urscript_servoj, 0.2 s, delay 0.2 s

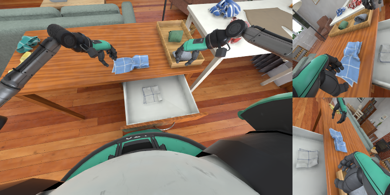R joints 41 79 -43 110 101 -49 -37, 467 -278 885, 5 5 -100, 58 81 7, 30, tips 15 24 124, 22 70 126, 4 70 125, -12 69 122, -28 72 110. L joints 53 44 -51 103 62 -60 0, 537 99 877, 4 -5 -100, -70 72 -6, 38, tips 15 -21 124, 21 -74 125, 4 -73 125, -13 -74 122, -28 -76 109. Torso joints 242. Base. Head -10 58. Camera 119 -12 1271, 41 -9 -91, -17 -98 2
servoj([0.7143, 1.3798, -0.7544, 1.9151, 1.7676, -0.8612, -0.6509]) # right
rq_move(174) # right
set_thumb([0.015, 0.024, 0.124]) # right
set_index([0.022, 0.070, 0.126]) # right
set_middle([0.004, 0.070, 0.125]) # right
set_ring([-0.012, 0.069, 0.122]) # right
set_little([-0.028, 0.072, 0.110]) # right
servoj([0.9282, 0.7678, -0.8878, 1.8023, 1.0775, -1.0555, -0.0022]) # left
rq_move(155) # left
set_thumb([0.015, -0.021, 0.124]) # left
set_index([0.021, -0.074, 0.125]) # left
set_middle([0.004, -0.073, 0.125]) # left
set_ring([-0.013, -0.074, 0.122]) # left
set_little([-0.028, -0.076, 0.109]) # left
set_torso([0.242])
set_base([0.000, 0.000, 0.0000])
set_head([-0.1756, 1.0130])

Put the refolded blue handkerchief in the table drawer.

servoj([0.7139, 1.3797, -0.7543, 1.9140, 1.7694, -0.8611, -0.6526]) # right
rq_move(173) # right
set_ring([-0.013, 0.070, 0.122]) # right
set_little([-0.028, 0.071, 0.109]) # right
servoj([1.0179, 0.6066, -0.9242, 1.5597, 1.2725, -1.0900, -0.3880]) # left
rq_move(154) # left
set_index([0.021, -0.073, 0.125]) # left
set_little([-0.028, -0.075, 0.109]) # left
set_base([0.000, 0.000, 0.0001])
